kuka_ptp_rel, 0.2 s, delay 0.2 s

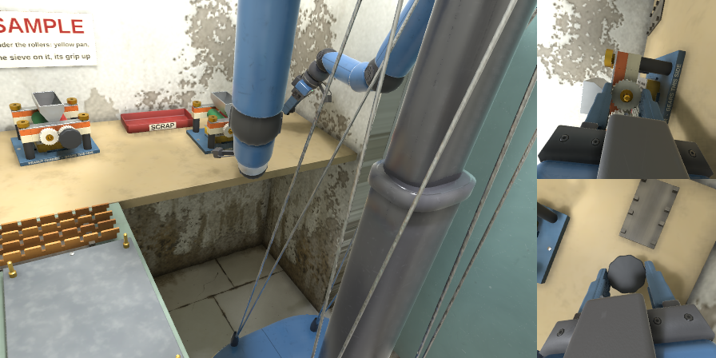R joints 14 19 68 22 -67 -52, 630 -269 84, 42 26 -87, 54 -84 1, 53. L joints -34 2 51 19 39 -105, 517 -21 76, 93 -37 0, 0 0 -100, 42. Torso joints 797. Base. Camera -438 544 572, 70 -50 -51, -52 -85 12

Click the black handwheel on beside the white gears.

R: PTP_REL {A1 -0.03, A2 0.11, A3 -0.21, A4 -0.01, A5 0.08, A6 0.00}
R: GRIP(43.7)
L: PTP_REL {A1 -0.11, A2 0.06, A3 -0.05, A4 0.56, A5 -0.02, A6 -0.43}
L: GRIP(56.8)
